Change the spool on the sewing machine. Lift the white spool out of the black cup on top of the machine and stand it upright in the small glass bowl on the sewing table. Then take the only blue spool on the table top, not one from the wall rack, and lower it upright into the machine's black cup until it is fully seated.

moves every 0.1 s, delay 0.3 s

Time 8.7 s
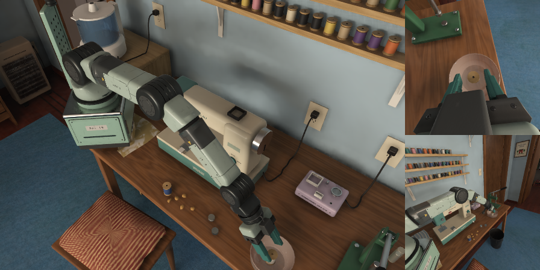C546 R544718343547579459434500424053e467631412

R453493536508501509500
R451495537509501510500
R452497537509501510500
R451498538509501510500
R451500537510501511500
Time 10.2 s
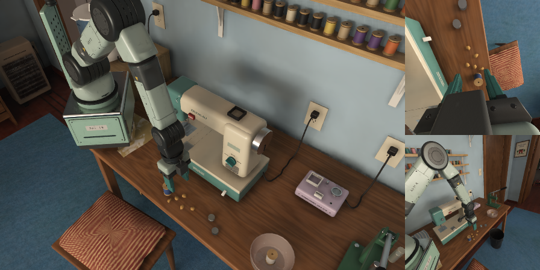C546 R472712398504600496430500429053e447579425

R493515505
hold
hold
R500500500
R500502500
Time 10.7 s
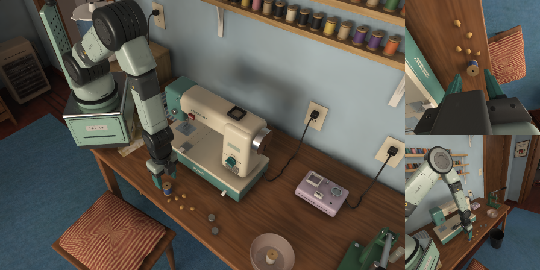C546 R462721406500600500429500430053e448583421

R500513500
R500524499
R500527500
R500521500
R500513500
hold
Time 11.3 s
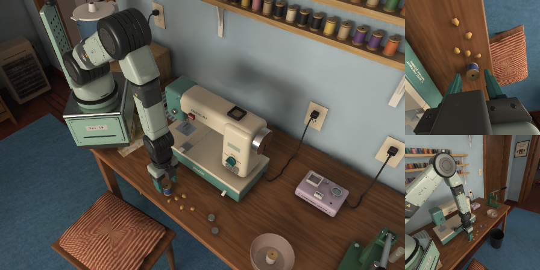C546 R462727406500600500429500430053e450588419

hold
hold
R500500500500500500460
R500500500500500500460
R500500500500500500460
R500500500500500500460
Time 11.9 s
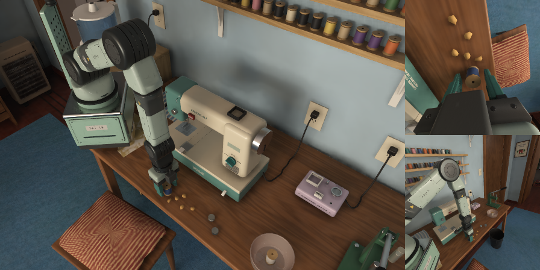C546 R462732406500600500429500430053e452593416

R500500500500500500466
hold
R500492500
R501479500
R505465501500499500500
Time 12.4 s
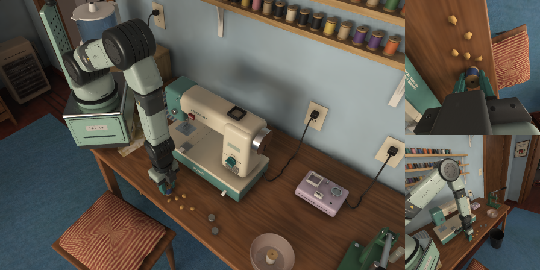C546 R462732406500600500429500430030e452593416

R510455503
R515450506500498500500
R518449507500498500500
R520450508500498501500
R522449508500498501500
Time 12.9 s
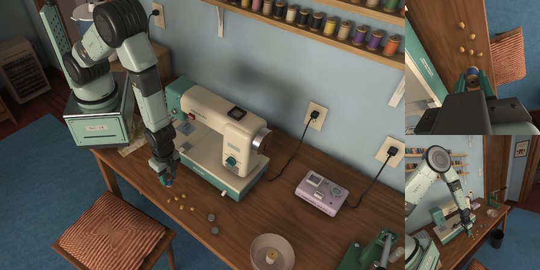C546 R465716406500600500429500429030e448582423

R523450509501498500500
R526450509501498500500
R527453510500498500500e485485520
R528453511500498500500
R530453512500497500500
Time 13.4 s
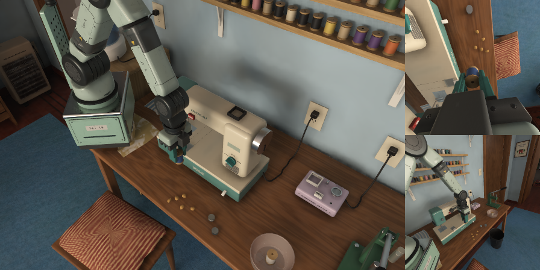C546 R476690411500600500432500427030e440566441

R532455513500497500500
R534458513500497500500
R536460514500497500500
R538463515500496500500
R541468517500496500500
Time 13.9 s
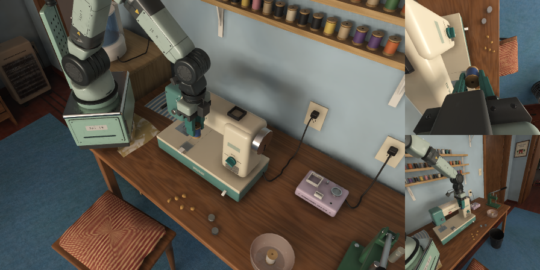C546 R491666417500600500436500424030e434560451

R544475518500495500500
R544487518500494500500
R538499515501495499500
R526512511501496499500
R514514506
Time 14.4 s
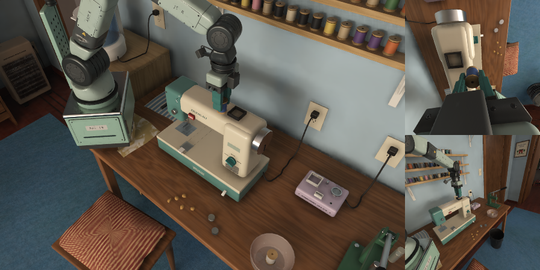C546 R512649425499600500442499419030e440562454

R506509503
hold
hold
hold
R500501500
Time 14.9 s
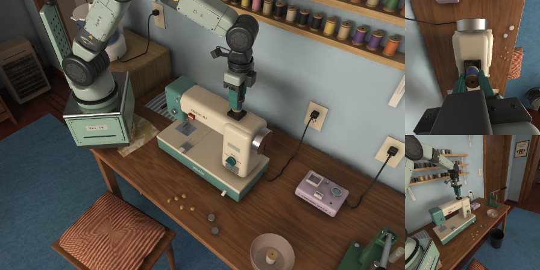C546 R522653430500600500446500416030e448567454

R500504500
R500506499
R500506499
R500506500
R500506500
R500506500
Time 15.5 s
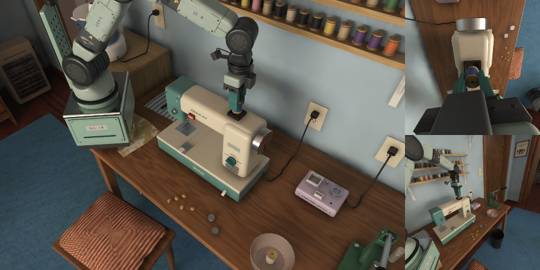C546 R522654429500600500446500416030e449567454

R500506500
R500506500
R500506500
R500504500
R500500500
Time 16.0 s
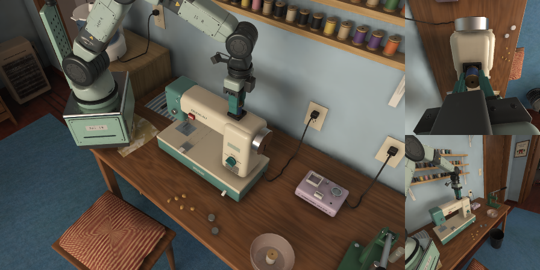C546 R522658429500600500446500416030e450568453

hold
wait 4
R500500500500500500540
hold
hold
hold
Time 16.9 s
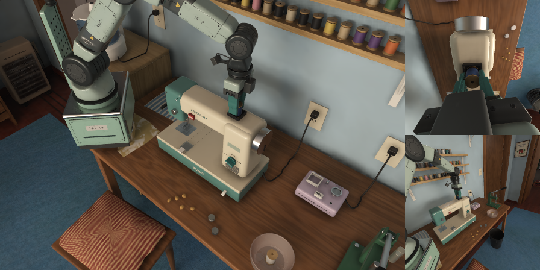C546 R522658429500600500446500416030e450568453

hold
hold
R500498500
R500487500
R500473500
R500463500499500500500
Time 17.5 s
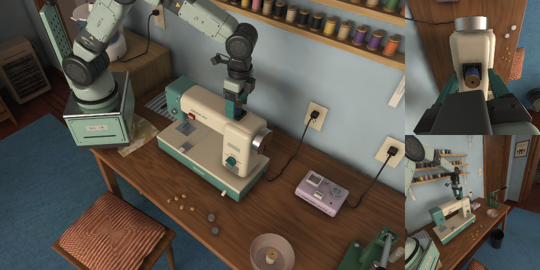C546 R522658429500600500446500416070e450568453

R500458500
R500461500500500501500
R500468500
R500482500
hold
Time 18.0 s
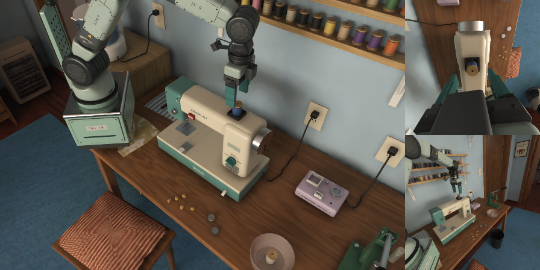C546 R522644429500600500446500416070e446566455

R500500500
hold
hold
hold
hold
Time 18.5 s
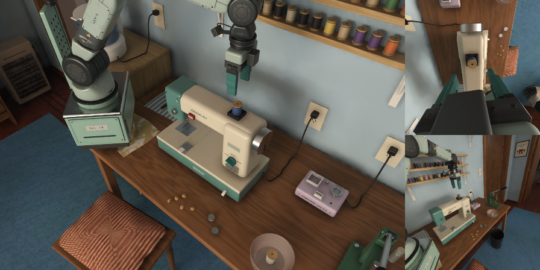C546 R522636429500600500445500416070e445565455

hold
hold
hold
hold
hold
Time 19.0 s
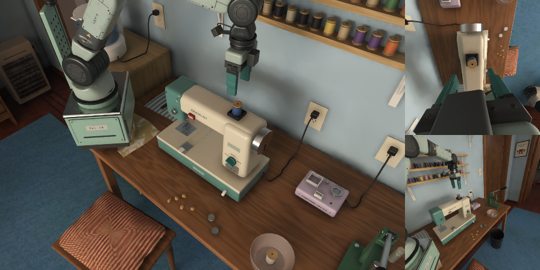C546 R522636429500600500445500416070e445565455

done
